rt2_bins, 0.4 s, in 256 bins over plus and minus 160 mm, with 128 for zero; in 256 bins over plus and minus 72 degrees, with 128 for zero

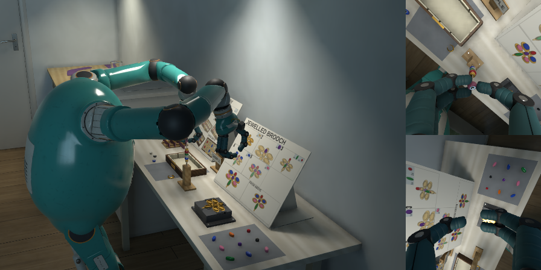R 420 -336 269, 33 -7 -94, -90 -32 -29, 22, tips 0 -20 130, 12 19 131, -12 19 130. L 375 3 195, 0 0 -100, 68 -73 0, 6, tips 0 13 129, 12 -10 130, -12 -10 131. Base. Camera -249 -1582 846, 38 86 -34, 92 -39 2

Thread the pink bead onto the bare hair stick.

0 128 128 128 128 128 128 211 128 128 128 128 128 128 128 128 128 128 129 129 111 136 127 247 128 128 128 128 128 128 128 128 128 128 128 128
